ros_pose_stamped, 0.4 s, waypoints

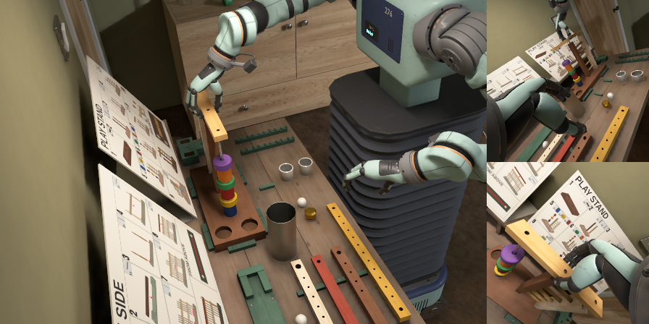R 551 41 291, -1 0 -100, 100 2 -1, 25, tips 13 19 104, 19 57 105, 3 57 105. L 292 331 202, 10 -34 -93, -87 43 -25, 57, tips 12 -4 104, 18 -74 105, 3 -74 106. Base. Camera 691 941 882, -18 -75 -64, -95 30 -9
right_pose: {position: {x: 0.5511, y: 0.0408, z: 0.2908}, orientation: {x: -0.702, y: -0.713, z: 0.003, w: 0.002}}
right_gripper: {position: 0.0255}
right_thumb: {thumb_x: 0.0127, thumb_y: 0.0187, thumb_z: 0.1045}
right_index: {index_x: 0.0187, index_y: 0.0566, index_z: 0.1049}
right_middle: {middle_x: 0.0027, middle_y: 0.0569, middle_z: 0.1054}
left_pose: {position: {x: 0.2922, y: 0.3311, z: 0.2020}, orientation: {x: 0.504, y: -0.845, z: 0.176, w: 0.045}}
left_gripper: {position: 0.0572}
left_thumb: {thumb_x: 0.0122, thumb_y: -0.0043, thumb_z: 0.1044}
left_index: {index_x: 0.0175, index_y: -0.0740, index_z: 0.1052}
left_middle: {middle_x: 0.0029, middle_y: -0.0743, middle_z: 0.1056}
base: {forward: 0.0000, left: 0.0000, turn_left: 0.000}

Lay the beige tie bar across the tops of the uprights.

right_pose: {position: {x: 0.5507, y: 0.0407, z: 0.2854}, orientation: {x: -0.703, y: -0.711, z: 0.003, w: 0.002}}
right_gripper: {position: 0.0107}
right_thumb: {thumb_x: 0.0138, thumb_y: 0.0303, thumb_z: 0.1018}
right_index: {index_x: 0.0177, index_y: 0.0500, index_z: 0.1032}
right_middle: {middle_x: 0.0028, middle_y: 0.0527, middle_z: 0.1042}
left_pose: {position: {x: 0.2922, y: 0.3312, z: 0.2020}, orientation: {x: 0.504, y: -0.845, z: 0.176, w: 0.045}}
left_gripper: {position: 0.0577}
left_thumb: {thumb_x: 0.0123, thumb_y: -0.0038, thumb_z: 0.1044}
left_index: {index_x: 0.0175, index_y: -0.0742, index_z: 0.1051}
left_middle: {middle_x: 0.0030, middle_y: -0.0745, middle_z: 0.1056}
base: {forward: 0.0001, left: -0.0001, turn_left: 0.000}
